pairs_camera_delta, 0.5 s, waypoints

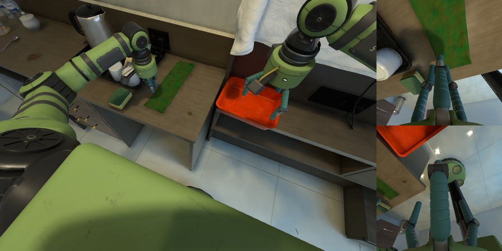R 215 -70 443, 0 49 87, 92 35 -19, 102. L -159 -170 684, 1 44 90, 95 28 -15, 21. Camera 586, 0 -49 -87

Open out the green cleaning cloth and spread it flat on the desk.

R: position x=+0 y=+0 z=+0 | L: position x=-12 y=+13 z=-6 rotation rx=-2.9 ry=+1.6 rz=+4.8
